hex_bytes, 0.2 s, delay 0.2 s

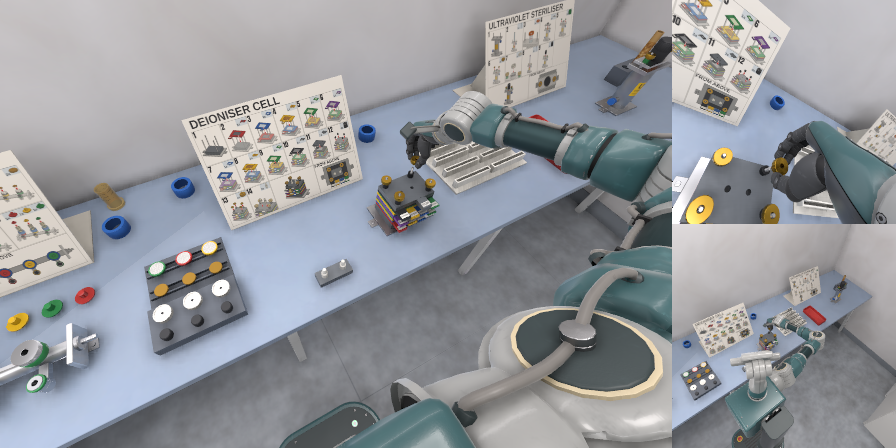R 202 546 579, 0 100 1, -20 -1 98, 17, tips 15 29 124, 24 60 125, 6 62 126, -10 43 56, -22 42 51. Base. Head -27 55. Camera 714, 0 82 57, 100 0 0

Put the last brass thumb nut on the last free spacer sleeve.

7FC802808800800800FBA800800800800800800800800800800800800800800800800800800800800
